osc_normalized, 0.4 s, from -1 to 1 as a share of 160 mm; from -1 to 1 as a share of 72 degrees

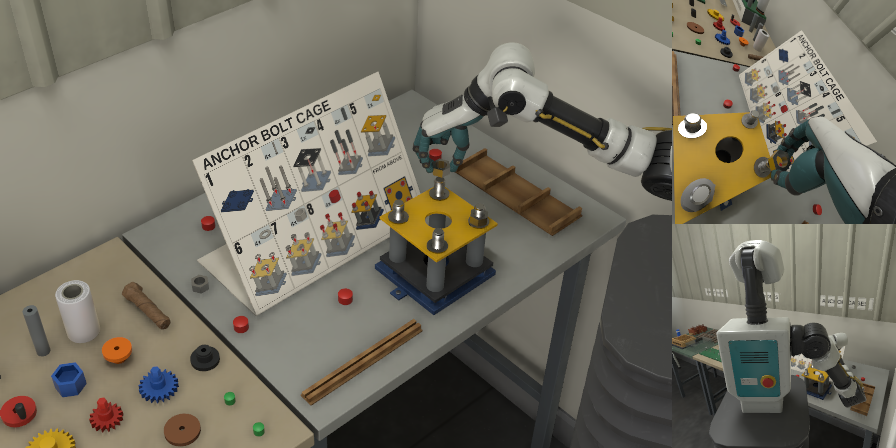R 468 -331 195, 0 0 -100, 98 21 0, 24, tips 14 27 125, 20 66 126, 4 65 126, -10 40 66, -22 39 60. Base. Camera 163 989 1237, 27 -70 -66, -94 -34 -2

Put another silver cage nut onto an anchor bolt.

[0.000, 0.004, -0.039, 0.003, 0.003, 0.002, 0.81, 0.000, 0.000, 0.000, 0.000, 0.000, 0.000, 0.000, 0.000, 0.000, 0.000, 0.000, 0.000, 0.000, 0.000, 0.000, 0.000, 0.000, 0.000]
